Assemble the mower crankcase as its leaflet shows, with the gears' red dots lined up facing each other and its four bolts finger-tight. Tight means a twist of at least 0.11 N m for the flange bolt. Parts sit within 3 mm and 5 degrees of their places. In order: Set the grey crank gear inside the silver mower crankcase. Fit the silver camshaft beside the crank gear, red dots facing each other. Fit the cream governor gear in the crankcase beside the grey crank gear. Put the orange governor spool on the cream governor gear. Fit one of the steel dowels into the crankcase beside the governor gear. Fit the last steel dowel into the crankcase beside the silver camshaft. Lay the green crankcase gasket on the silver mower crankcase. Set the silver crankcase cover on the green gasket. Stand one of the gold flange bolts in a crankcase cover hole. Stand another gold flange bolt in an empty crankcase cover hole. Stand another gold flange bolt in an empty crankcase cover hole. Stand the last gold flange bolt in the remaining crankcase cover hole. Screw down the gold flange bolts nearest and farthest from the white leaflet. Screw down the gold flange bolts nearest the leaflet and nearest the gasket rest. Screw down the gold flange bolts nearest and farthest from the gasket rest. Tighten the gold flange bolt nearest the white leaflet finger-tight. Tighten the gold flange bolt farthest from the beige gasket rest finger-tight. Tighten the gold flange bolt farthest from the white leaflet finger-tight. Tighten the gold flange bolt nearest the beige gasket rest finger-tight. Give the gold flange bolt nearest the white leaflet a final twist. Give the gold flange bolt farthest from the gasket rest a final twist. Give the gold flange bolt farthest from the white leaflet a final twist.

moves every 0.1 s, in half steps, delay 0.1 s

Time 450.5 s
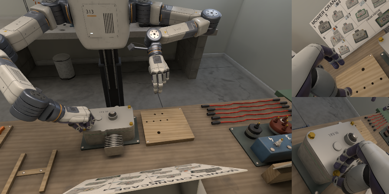C538 R444621351504600502580496560016t515531624i524562625m506561625r490541563l478539558e368559386 L516599392509597479484523596050t515485624i524421626m506421625r490460566l479461560e583546462

Rr500499503
hold
R495514496
R495508496
R495502496
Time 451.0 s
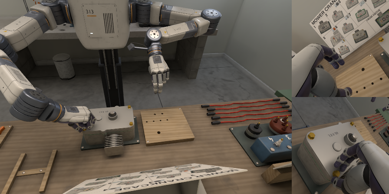C538 R444621351504600503580496560018t515530624i524564625m506563625r490540566l479539560e368559386 L516599391509597479484523596050t515485624i524421626m506421625r490460566l479461560e583547462

R496494498
R497492500
hold
hold
hold
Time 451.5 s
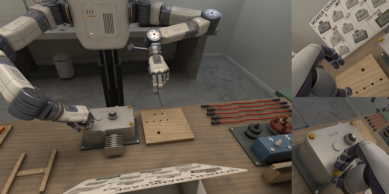C538 R444620350503600502580496559018t515530624i524564625m506564626r490540566l479539560e367558386 L516599391509597479485522596050t515485624i524421626m506421625r490460566l479461560e583546462

hold
R500502500500470500500
R502500499500438500500
R504500499500420500500
R505500497500418500500e600490486
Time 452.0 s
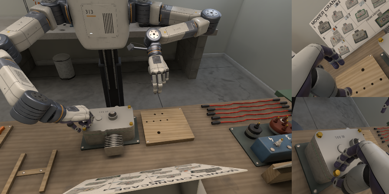C538 R444620350502600503556497583018t515530624i524564625m506564626r490540566l479539560e378558384 L516599391509597479485522596050t515485624i524421626m506421625r490460566l479461560e583546462

R504500499501420502500
R503500500501426502500
R501502502500450500500
R500508500
R499512498
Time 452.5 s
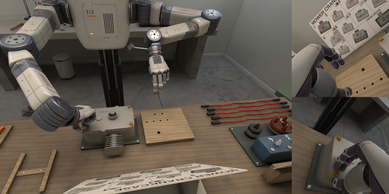C538 R444620350501600504510496599018t515530624i524564625m506564626r490540566l479539560e395557383 L516599391509597479485522596050t515485624i524421626m506421625r490460566l479461560e583547462

R498516501
R500512500
hold
R500512497
hold
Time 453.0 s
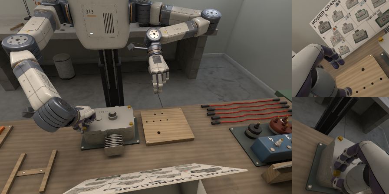C538 R444621350501600504510496599018t515530624i524563625m506563625r490540566l479539560e396558383 L516599391509597479485523596050t515485624i524421626m506421625r490460566l479461560e583547462

hold
R500512497498500501500
Rt500506500i500495500m500495500
hold
R500512497500502500500i500495500
